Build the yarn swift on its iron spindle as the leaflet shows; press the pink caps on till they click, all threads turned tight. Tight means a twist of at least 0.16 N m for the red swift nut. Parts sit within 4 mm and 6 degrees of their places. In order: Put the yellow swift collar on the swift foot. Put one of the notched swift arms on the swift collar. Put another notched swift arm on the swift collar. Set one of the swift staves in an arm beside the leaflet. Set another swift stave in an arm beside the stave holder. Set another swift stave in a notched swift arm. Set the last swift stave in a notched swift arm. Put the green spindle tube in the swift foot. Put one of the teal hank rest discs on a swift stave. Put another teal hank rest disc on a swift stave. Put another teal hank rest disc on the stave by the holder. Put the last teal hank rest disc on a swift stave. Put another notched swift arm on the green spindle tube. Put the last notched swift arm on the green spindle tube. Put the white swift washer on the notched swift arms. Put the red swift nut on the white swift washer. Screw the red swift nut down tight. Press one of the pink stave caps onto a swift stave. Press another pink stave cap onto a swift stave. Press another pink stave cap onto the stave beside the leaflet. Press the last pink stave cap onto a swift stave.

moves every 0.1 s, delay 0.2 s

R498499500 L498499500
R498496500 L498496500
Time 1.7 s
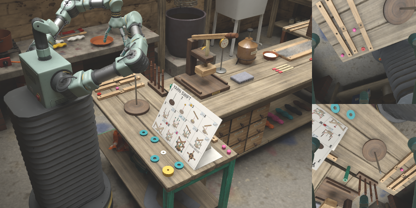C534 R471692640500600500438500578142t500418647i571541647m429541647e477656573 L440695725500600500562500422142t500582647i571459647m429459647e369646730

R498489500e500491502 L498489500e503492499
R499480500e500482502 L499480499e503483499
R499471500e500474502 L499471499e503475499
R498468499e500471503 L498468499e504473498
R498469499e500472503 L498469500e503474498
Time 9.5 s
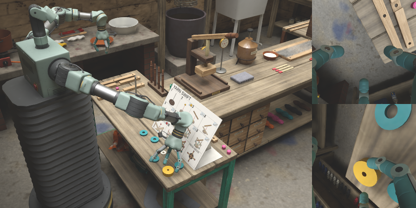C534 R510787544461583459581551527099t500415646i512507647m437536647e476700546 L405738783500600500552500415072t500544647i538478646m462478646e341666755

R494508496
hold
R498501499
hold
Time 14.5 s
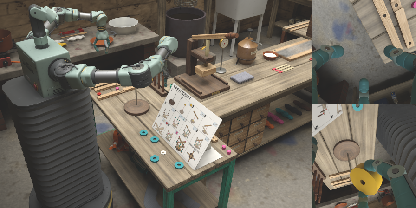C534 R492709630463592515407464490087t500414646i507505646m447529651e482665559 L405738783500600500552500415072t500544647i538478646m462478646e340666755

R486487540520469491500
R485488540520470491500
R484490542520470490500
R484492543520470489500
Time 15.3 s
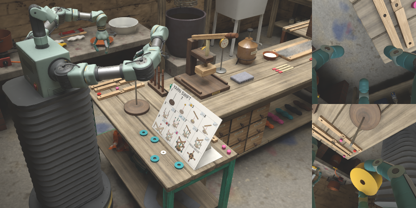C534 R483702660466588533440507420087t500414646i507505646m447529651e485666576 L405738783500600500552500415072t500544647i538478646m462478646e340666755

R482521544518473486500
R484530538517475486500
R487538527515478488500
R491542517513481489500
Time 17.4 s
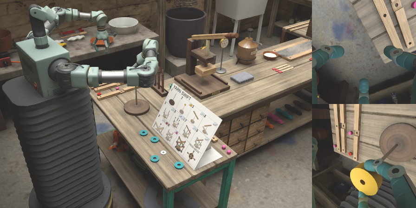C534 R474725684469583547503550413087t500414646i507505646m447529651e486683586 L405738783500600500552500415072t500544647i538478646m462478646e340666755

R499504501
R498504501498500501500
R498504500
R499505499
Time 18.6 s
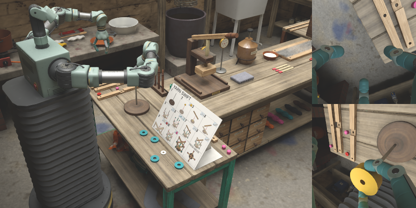C534 R474731685468584544503547412087t500414646i507505646m447529651e485685588 L405738783500600500552500415072t500544647i538478646m462478646e340666755

R499504499
hold
R499500499
hold
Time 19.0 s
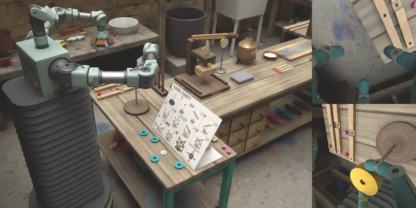C534 R474733685468584544503547412087t500414646i507505646m447529651e485686589 L405738783500600500552500415072t500544647i538478646m462478646e340666755

hold
R499507498
R499516498
R500528498
R500536499
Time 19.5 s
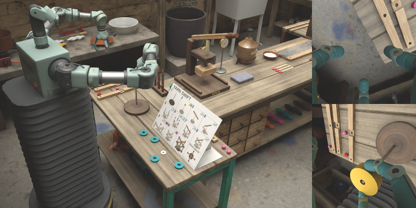C534 R473735685468584544503547412087t500414646i507505646m447529651e485688588 L405738783500600500552500415072t500544647i538478646m462478646e340666755

R500544499
R499550499
R499553498
R499555498
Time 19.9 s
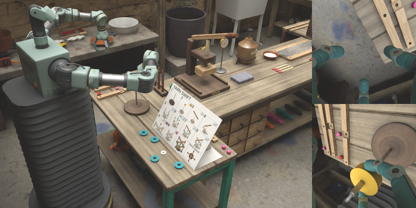C534 R474748685468584543503547412087t500414646i507505646m446529651e484696589 L405738783500600500552500415072t500544647i538478646m462478646e340666755

R499554498
R499551498
R499545498499501500500
R499538498
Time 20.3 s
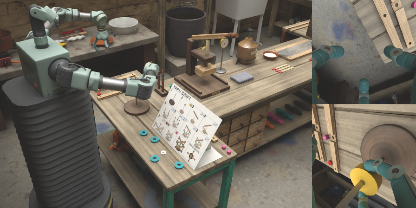C534 R474768685468584543503547412087t500414646i507505646m446529651e481707590 L405738783500600500552500415072t500544647i538478646m462478646e340666755

R499528498
R499520499
R500511499
hold
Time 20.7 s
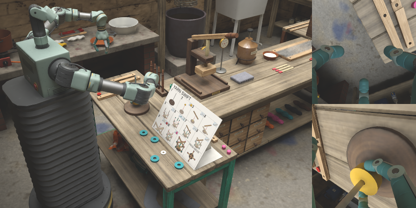C534 R474781685468585543502546411087t500414646i507505646m446529651e479713592 L405738783500600500552500415072t500544647i538478646m462478646e340666755

hold
hold
Ri508505500m494504500
Rm491505499
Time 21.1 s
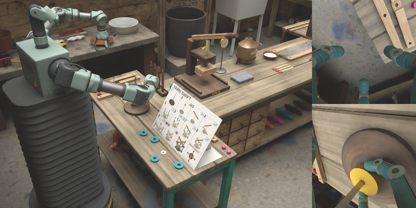C534 R474784685468585543502546411087t500414646i507505646m446529651e478714592 L405738783500600500552500415072t500544647i538478646m462478646e340666755

R499498498i508505499m490506498
Ri509504499m495503498
Ri510505499m501500499
Ri512506501m504498500
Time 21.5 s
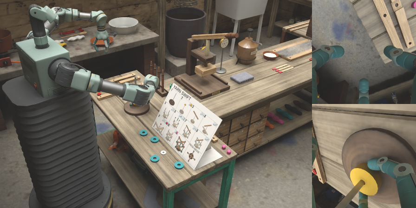C534 R474783684468585543502546411100t500414646i514509644m437534650e478714592 L405738783500600500552500415072t500544647i538478646m462478646e340666755

Ri513507504
Ri508505504
Ri502502504
Ri497500503
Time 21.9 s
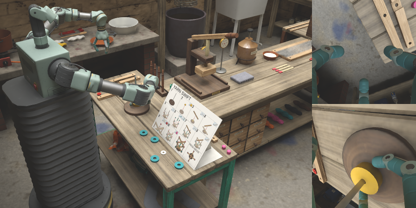C534 R473783685468585543502546411102t500415646i521512644m441533650e478713592 L405738783500600500552500415072t500544647i538478646m462478646e340666755

Ri493499502
Ri493499502
Ri497501502
R498498498i503504502 L500498497
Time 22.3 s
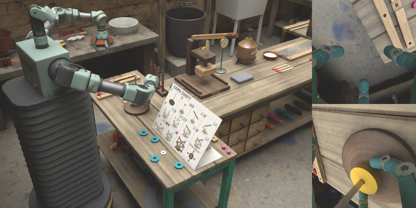C534 R474783684469585543502546411097t500415646i514509646m441533650e478713592 L405738783500600500552500415072t500544647i538478646m462478646e341666755

R502491495i509506502 L506501492
R506481490i510506500 L515506485
R511471484i508504498 L526512476
R513465479i503500499m500501499 L534517468
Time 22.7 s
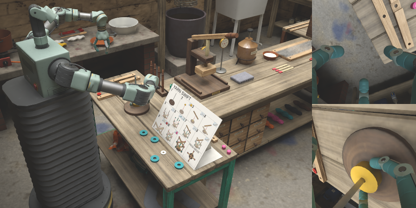C534 R474781683468585543502546411101t500414645i519513648m441533650e479712591 L407739781500600500552500415072t500544647i538478646m462478646e342666755

R514461469501499500500i499498500m500501498 L541522461
R514459458 L545525456
R515460447i498498500m499501498 L547528453
R515463439501500500500t500501501 L548530452
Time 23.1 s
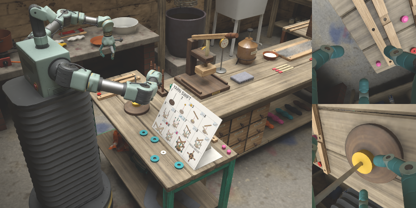C534 R479768674468584543503546411102t500415646i521513647m441533648e482704580 L421747769500600500552500415072t500544647i538478646m462478646e353670753

R515469433m499501499 L547533453
R516474430501500500500t500501500 L546535455
R517479429502499499500 L543538457
R518483430 L540540460
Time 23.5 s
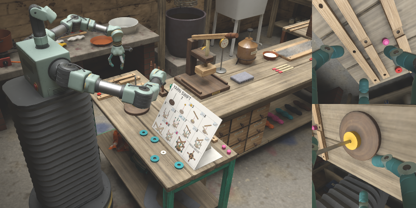C534 R485757651469584544503548412101t500416646i520512647m440534647e481697558 L438758753500600500552500415072t500544647i538478646m462478646e370678747

R519487431502499500500 L533541466
R521490433 L525539474
R520493439501499500500t500499500 L514533485
R518495448 L506526493
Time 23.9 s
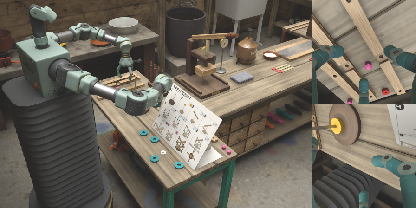C534 R493752626469583546504550413101t500416646i520512647m440534647e475691539 L451773740499600500552500415072t500544647i538478646m462478646e384689737

R515497461 L501516498
R512498472500500499500 L499507499
R507499484
hold
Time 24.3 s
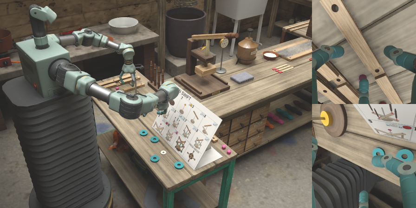C534 R499751611469583547504550414102t500415646i520512647m440534647e471689531 L453780738500600500552500415072t500544647i538478646m462478646e387694733

R499499498500500500500
hold
hold
R499498501
hold
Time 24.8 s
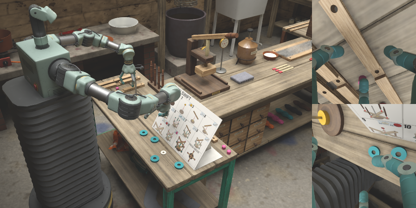C534 R500752609469583547504551414102t500415646i520512647m440534647e470689530 L453780738500600500552500415072t500544647i538478646m462478646e387694734

L498501501
L497506502499500500500
L497512502
L497516501
L498518500
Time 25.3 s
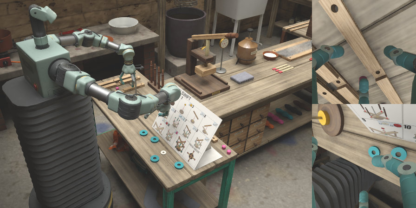C534 R500752609469583547505551414102t500415646i520512647m440534647e470689530 L453782739500600499552500415072t500544647i538478646m462478646e387696733

L498517500
L498515500
L498512500
R498498500 L498508500
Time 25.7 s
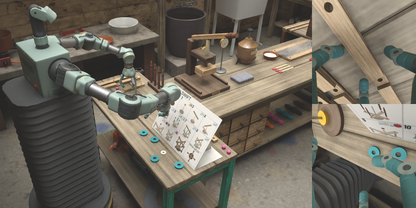C534 R500752609469583547505551414102t500415646i520512647m440534647e470689530 L452789739500600499552499415072t500544647i538478646m462478646e388701731

hold
hold
hold
hold
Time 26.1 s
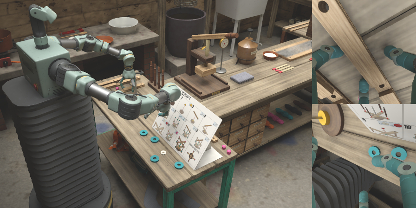C534 R500751609469583547505551414102t500415646i520512647m440534647e470689530 L452791739500600499552500415072t500544647i538478646m462478646e389702730

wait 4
Lt500483501
Lt500485502
Lt500484501
Lt500484499
hold
Lt500489498
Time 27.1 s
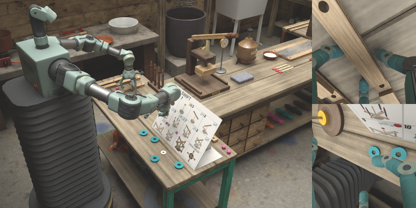C534 R500751609469583547505551414102t500415646i520512647m440534647e470689530 L452791739500600499552500415060t500526648i538478646m462478646e388702730

Lt500487496
Lt500485495
Lt500484493
Lt500485493
